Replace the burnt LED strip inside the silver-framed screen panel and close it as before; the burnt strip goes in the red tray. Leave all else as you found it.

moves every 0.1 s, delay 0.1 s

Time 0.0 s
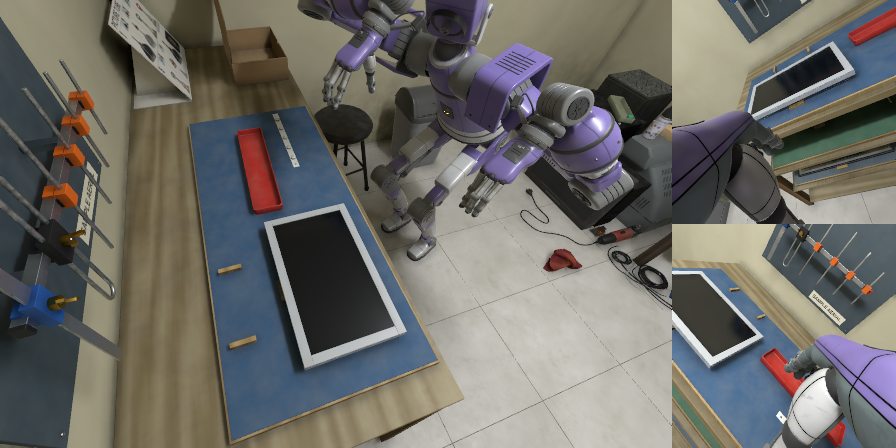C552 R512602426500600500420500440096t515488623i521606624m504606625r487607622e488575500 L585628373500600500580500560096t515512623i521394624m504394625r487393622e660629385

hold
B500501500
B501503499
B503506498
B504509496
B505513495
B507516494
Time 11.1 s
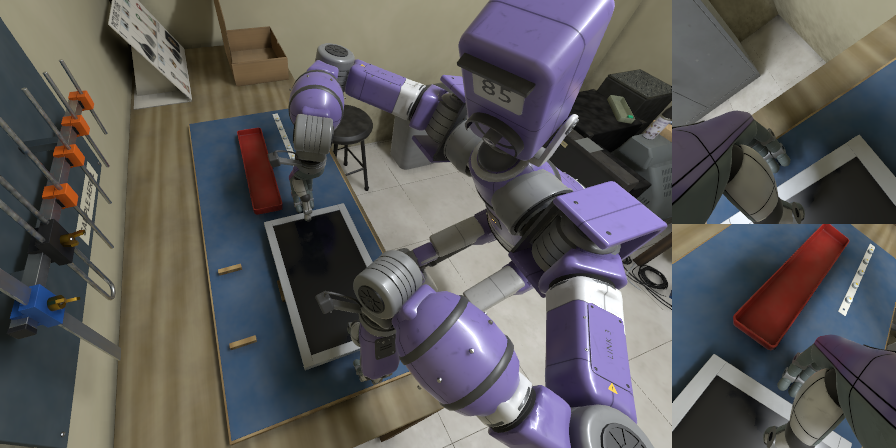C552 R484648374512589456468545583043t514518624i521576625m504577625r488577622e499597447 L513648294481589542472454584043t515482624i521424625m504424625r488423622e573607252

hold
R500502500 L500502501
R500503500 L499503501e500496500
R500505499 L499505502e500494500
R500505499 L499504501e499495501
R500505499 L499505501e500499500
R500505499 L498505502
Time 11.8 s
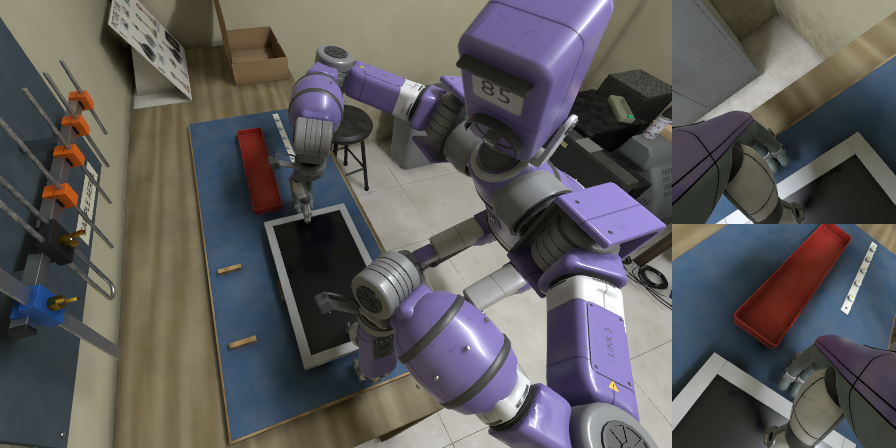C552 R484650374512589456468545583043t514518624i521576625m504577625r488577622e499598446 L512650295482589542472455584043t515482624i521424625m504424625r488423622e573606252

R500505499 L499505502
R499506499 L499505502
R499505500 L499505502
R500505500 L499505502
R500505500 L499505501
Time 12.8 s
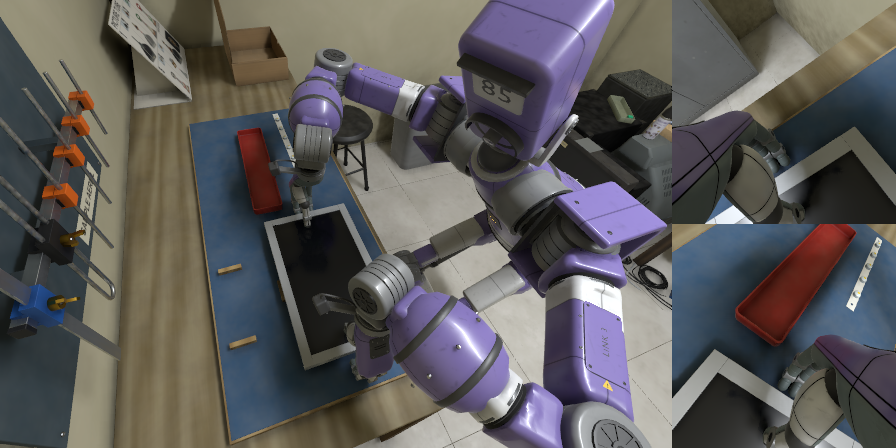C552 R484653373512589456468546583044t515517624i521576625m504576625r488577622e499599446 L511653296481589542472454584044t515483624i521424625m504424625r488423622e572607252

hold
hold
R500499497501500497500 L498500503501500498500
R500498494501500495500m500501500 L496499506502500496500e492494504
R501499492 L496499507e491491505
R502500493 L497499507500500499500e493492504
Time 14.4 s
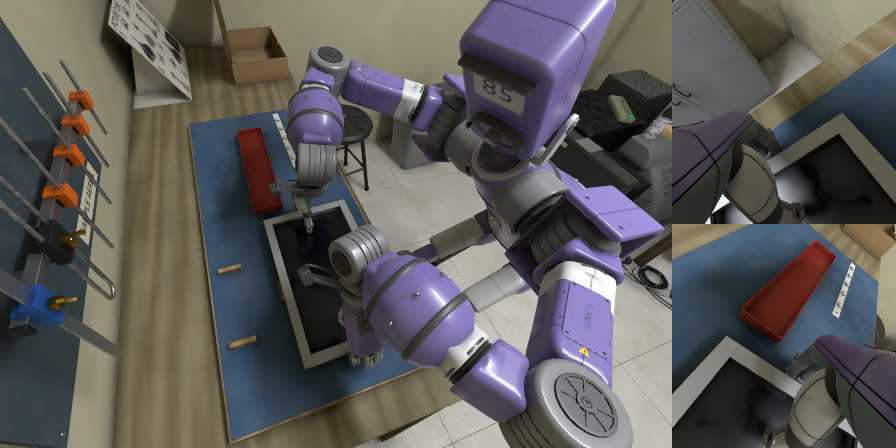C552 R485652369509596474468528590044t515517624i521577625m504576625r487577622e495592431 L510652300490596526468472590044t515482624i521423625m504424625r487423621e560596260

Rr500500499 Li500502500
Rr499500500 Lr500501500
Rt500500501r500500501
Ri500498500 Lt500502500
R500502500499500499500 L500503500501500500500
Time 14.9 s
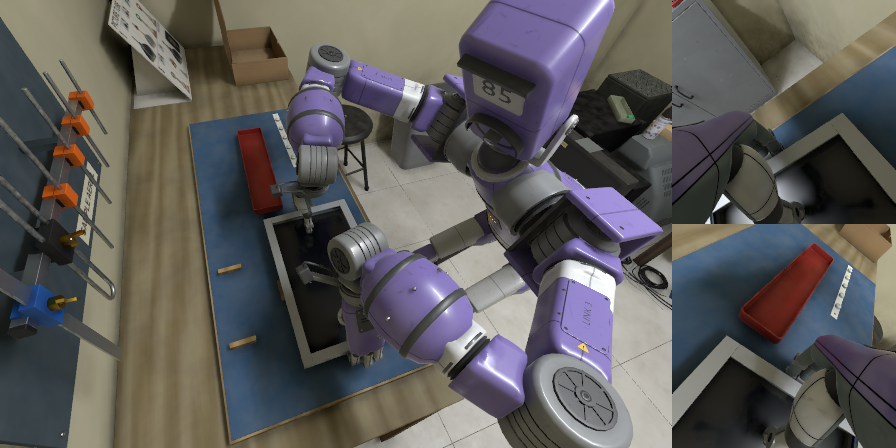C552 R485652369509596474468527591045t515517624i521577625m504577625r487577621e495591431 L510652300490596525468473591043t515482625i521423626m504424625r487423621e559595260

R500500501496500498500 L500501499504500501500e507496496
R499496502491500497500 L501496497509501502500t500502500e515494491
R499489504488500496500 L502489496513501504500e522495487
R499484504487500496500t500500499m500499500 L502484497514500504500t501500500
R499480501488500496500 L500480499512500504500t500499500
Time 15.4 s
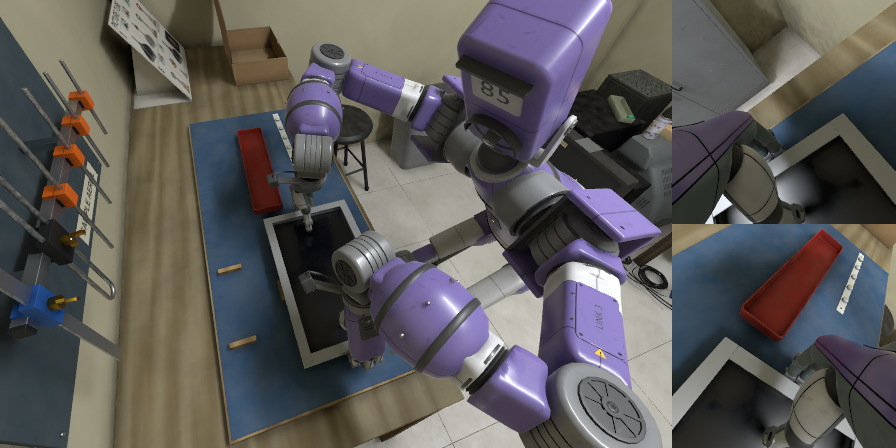C552 R485650370513592464470539587045t515517625i521577626m504577625r488577622e497593438 L510650299487592536469461587045t515484624i521424626m504424625r487423621e565594257

R500485500492500497500 L500485500508500503500t500499500
R500490499495500498500 L499491500505500502500
R500495499 L500495501
hold
L500500500
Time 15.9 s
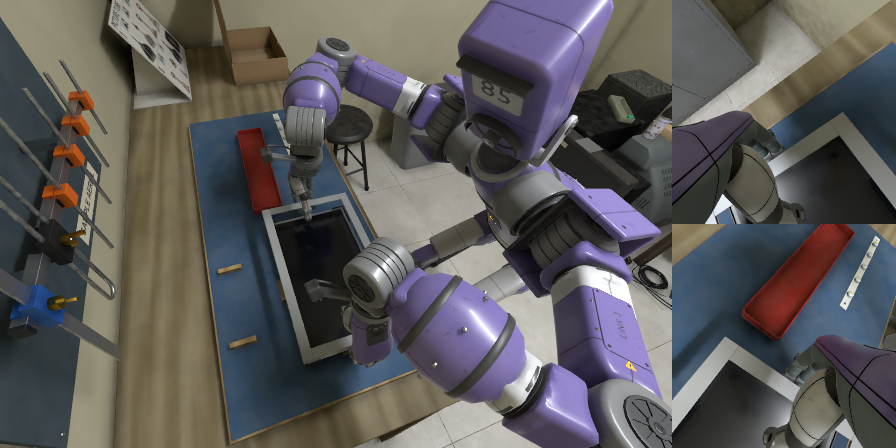C552 R485643369518586452472552581044t515517624i521576626m504576625r488577622e499592444 L510643300482586549472448581044t515483624i521424626m504424625r487423621e571593254

hold
Ri500499499 Li500500499
hold
R498500499 L498500499
R494500497i500501500 L494500497i500500501
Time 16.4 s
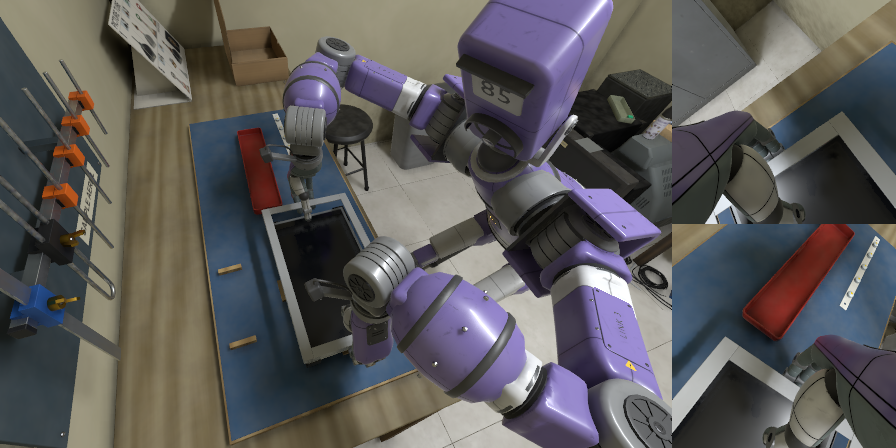C552 R485643369518586452472552581043t515517624i521575625m504576625r488577622e499592444 L510643300482586549472448581044t515483624i521424625m504424625r487423621e571593254

R486500494 L486500494
R477500490i500501501e495497486 L476500490
R468500486 L467500486
R459500482 L459499482
R455501480 L456499480e476497516
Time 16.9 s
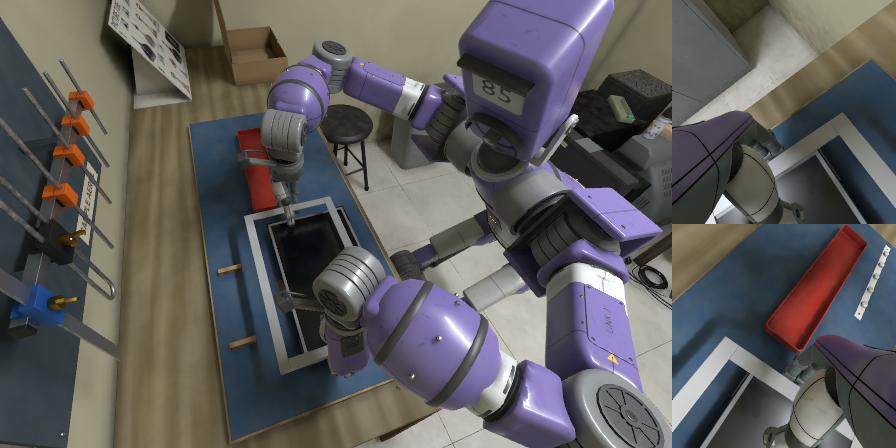C552 R474643364518586452472552581044t515517624i521577626m504576625r488577622e497592438 L498643294483586549472448581044t515483624i521424626m504424625r487423621e566593256

R453499479 L453499479
R454499479 L454499479i500500499
R452499478 L452499479
R454501479 L454499479
R458502481 L457501481
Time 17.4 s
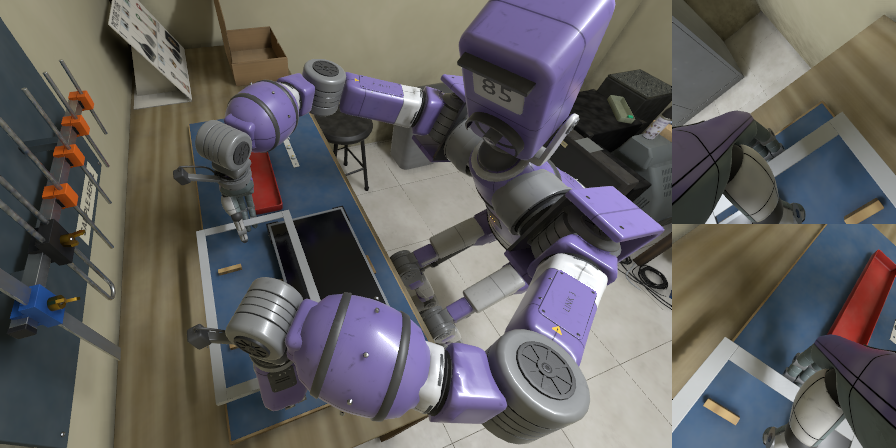C552 R450642352519586452472552581044t515517624i521576626m504576625r488577622e493593417 L475642283483586549471448581044t515483624i521424625m504424625r487423621e552594267

R465505485 L465505485i500500501
R476512489 L477512490
R487518494501500502500 L487518494498499500500
R495523497 L494523497
R497521501501500501500 L498520498498500500500
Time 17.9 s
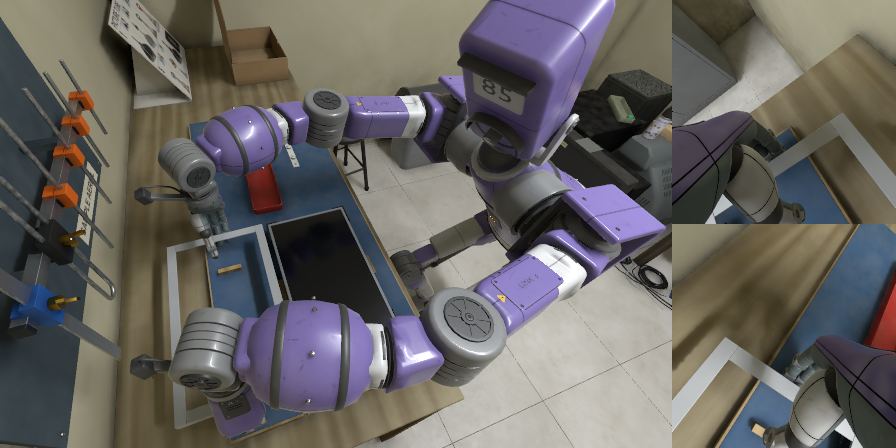C552 R437648346518586452471551581044t515517624i521576626m504576625r488577622e495598395 L462648276483586548471449581045t515483624i521423626m504424625r487423621e538598282

R498514505 L501513496
R498505507 L502505493
R498501508 L503502492
R497501508e500496507 L503501492
R497501508 L503500492e503497496
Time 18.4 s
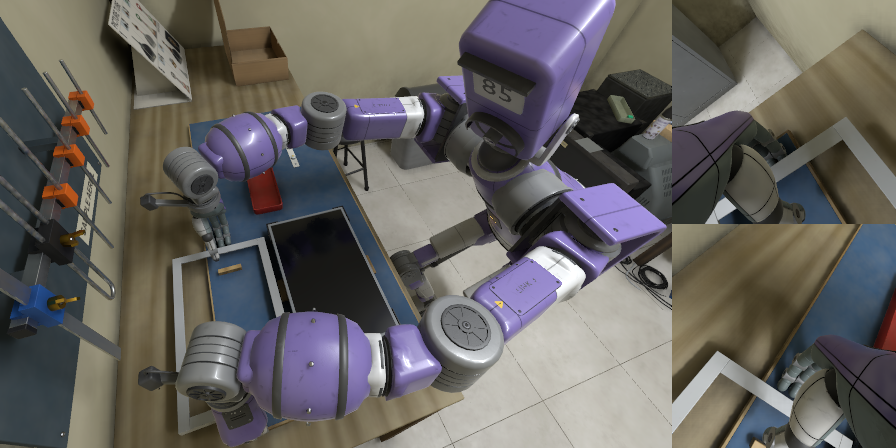C552 R436653349518586453471550581043t515517624i521575625m504576625r488577622e494601397 L462653273483587547471450582044t515483624i521424626m504424625r487423621e538601280

R498500506i500503500 L502500494
R499500503
Ri500503500
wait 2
R500494500499500501500i500504500 L500494500501500501500i500499499
R501487501 L501486500501500502500
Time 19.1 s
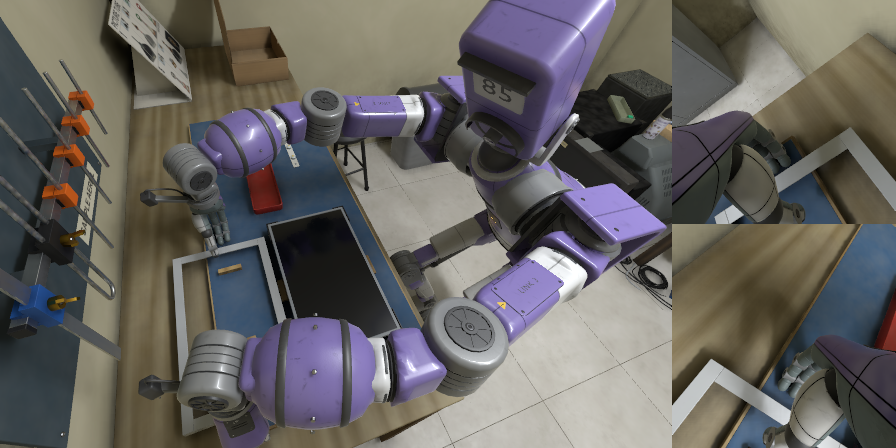C552 R435653351518586453471550581043t515517624i521575625m504576625r488577622e494600399 L463653271483587547471450582044t515483624i521424626m504424625r487423621e539600279

R505478504497500502500i500501500 L506477501501500503500
R513474507496500502500i500498500 L513474504502500504500
R525480513497500501500 L526481510i500500501
R537489517498500500500 L538490517502500501500e536492464
R546496521498500499500 L547496521502500501500e540494464
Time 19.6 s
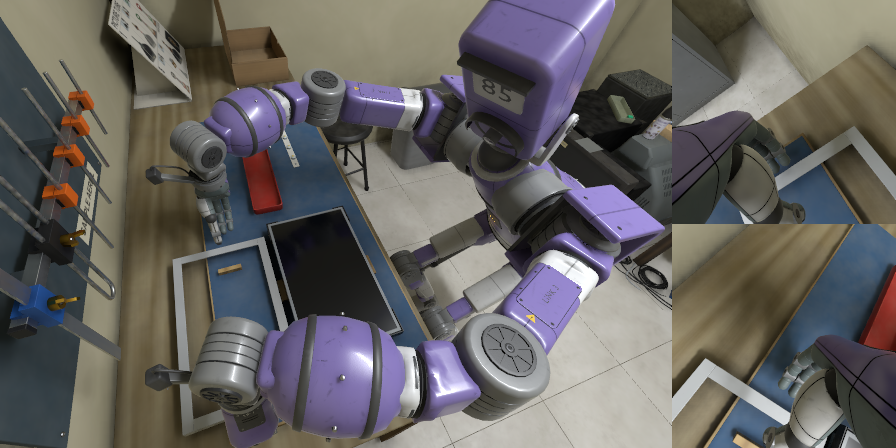C552 R440643353515585449470553579044t515517624i521577625m504576625r488577622e493594412 L468643274479585549474447581044t515483624i521423625m504424625r487423621e547596270

R551498523 L550499522502500500500e540497469
R553499524498500498500 L552500523502501500500e537499474
R553500523 L552500524502501500500
R552501523499499498500e515500541 L552500524502500499500
R549501522499499499500e515500536 L549501522502500499500
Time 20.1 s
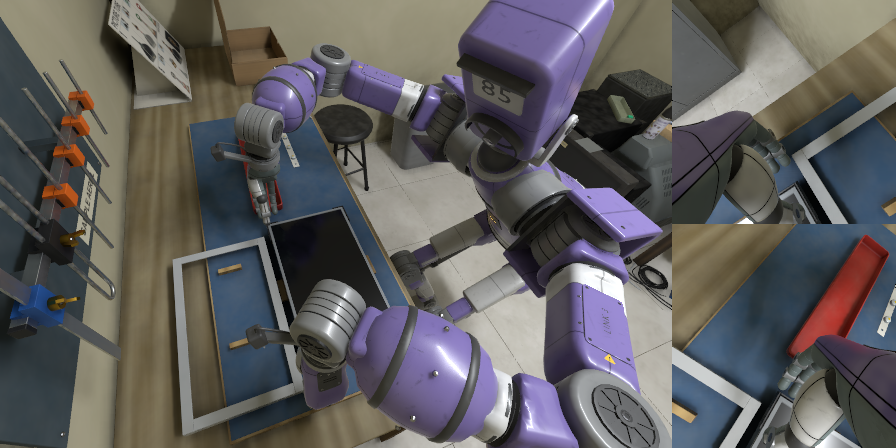C552 R465642366515583446470556578044t515517624i521577625m504576625r488577622e497594439 L493642286477583551475445579044t515483624i521424626m504424625r487423621e568594256

R540505518e513503528 L540506518
R528510512499500498500e509505519 L528511514502501499500
R515515506e505505510 L515515508
R506515502 L506514503
R502510500 L501509501
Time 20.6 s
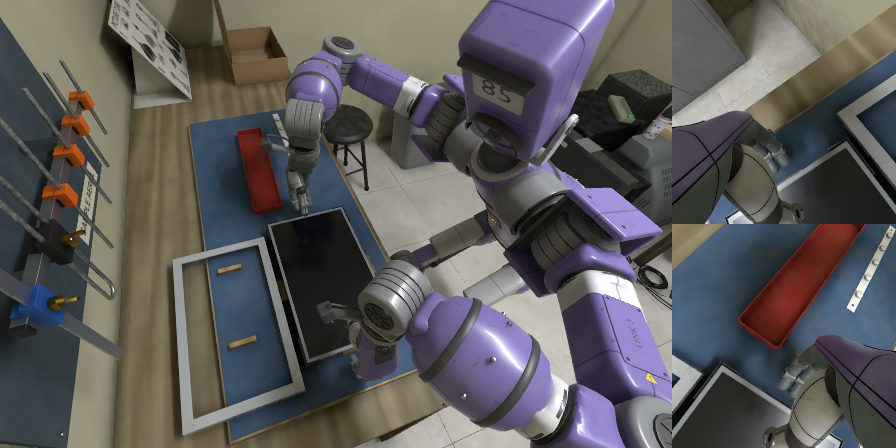C552 R483645374516582445471558576044t515517624i521577625m504576625r488577622e503595453 L511645295478582553475443578044t515483624i521424626m504424625r487423621e579596251

L500504500
hold
hold
R500503498500500501500 L499504501500500501500
R500507497500500502500 L498507503500500502500
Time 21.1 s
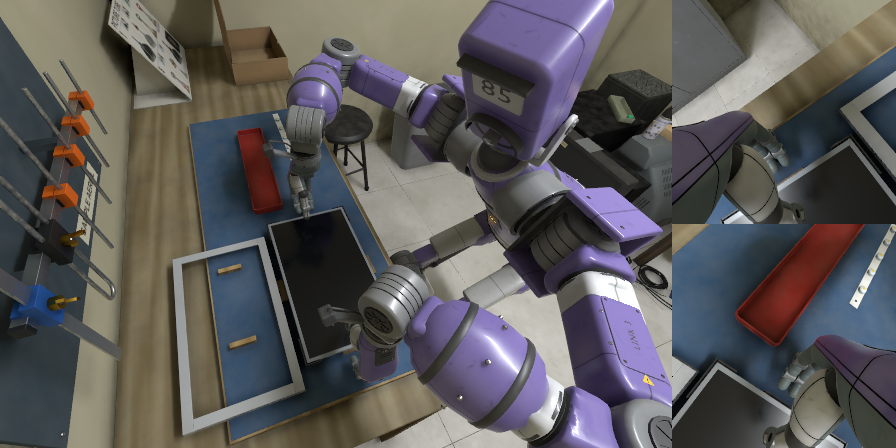C552 R483648374517582445471558576044t515517624i521577625m504576625r488577622e502596453 L511648295478582553475443578044t515483624i521424626m504424625r487423621e579597250

R501508495 L498508505
R502505493 L498505507
R503502492 L498503509
R503500491 L497501509
R502500492 L497499508
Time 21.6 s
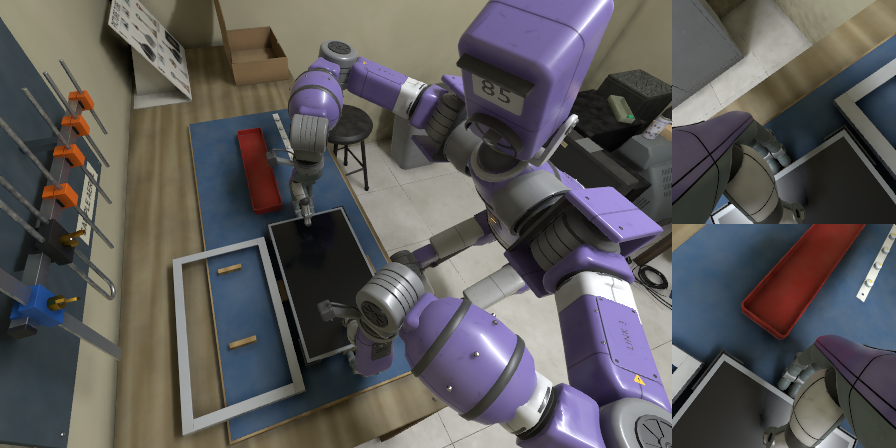C552 R484651371515582445470557576044t515517624i521577625m504576625r488577622e501597451 L510651298477582553476442578044t515483624i521424626m504424625r487423621e577598251

R501499494 L498499506
R501498497 L498498505500500500500i500503499
R501495498i500499500 L499496504i500505499
R501492498 L499493504i500507499r500501500
R501489498i500497500r500498499 L499489503i500509499
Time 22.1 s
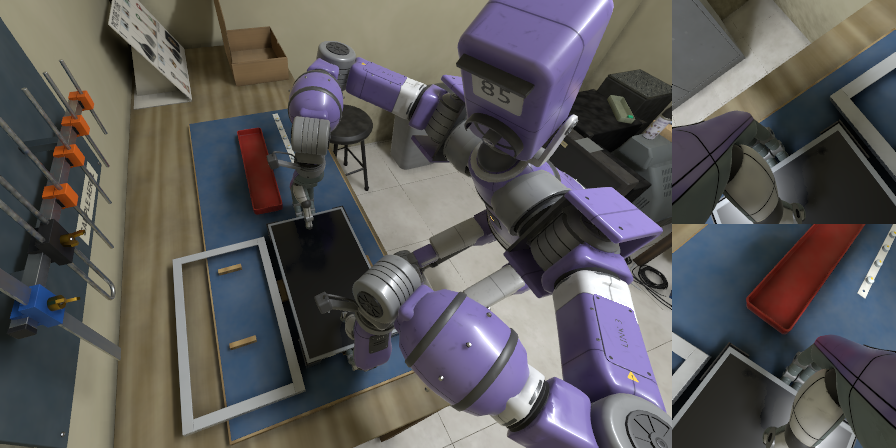C552 R485650368515582445470557576045t515517624i521579625m504577625r488578622e500596448 L510650300477582552475443578047t515483624i521420625m504423626r487421622e575598252

R501487499 L499487502
R500486499i500495500 L499485502i500506500r500503500
R500487499 L500486502i500506500
R500489499i500494500r500497500 L500488501i500506500
R501493499 L500493501i500506500r501503500
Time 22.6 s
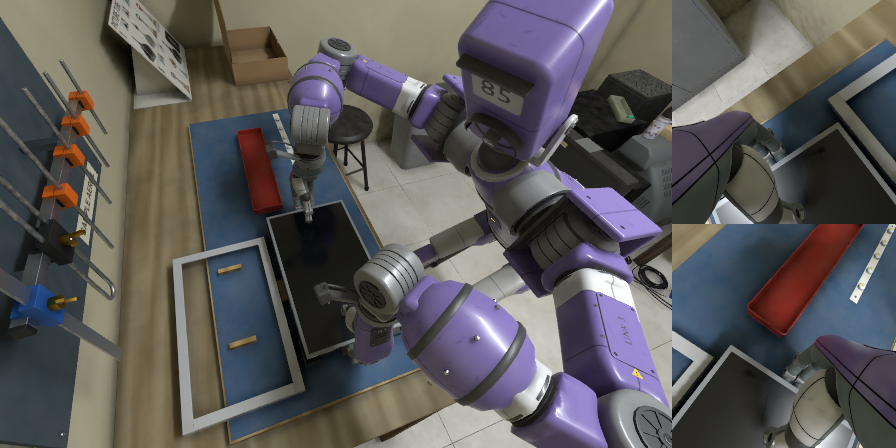C552 R485644368515582445470557576045t515517624i521579626m504577625r487578621e500594448 L509644301477582553475443578045t515483624i521422625m504423625r487422622e574596252

Ri500494499r500496500 L499496501i500506500
Ri500494499 Li500506499
hold
Rr500497499 Lr500503499
hold
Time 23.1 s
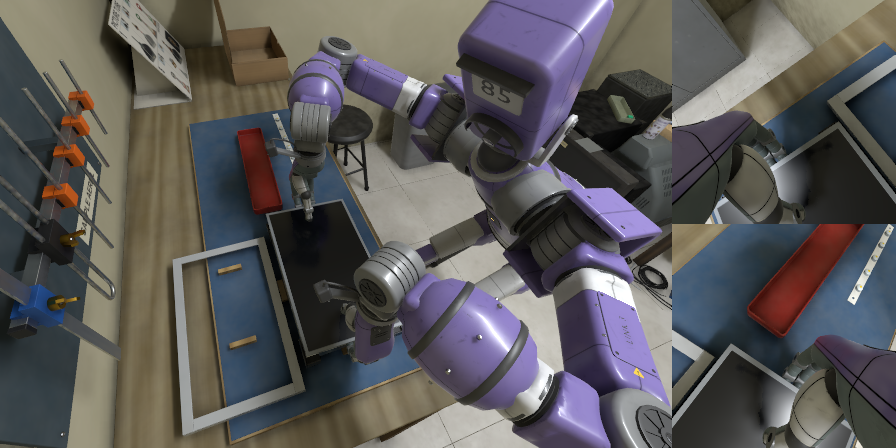C552 R485643368515582445470557576044t515517624i521576625m504576625r487577622e500593448 L509643301477582553475443578044t515483624i521425625m504424625r488423622e574595252

Li499504500
R497499499i499496500 L497499500
R492499498 L492499499e496497502
R483500496 L483499498e490495506
R475500495r501498500 L474498497
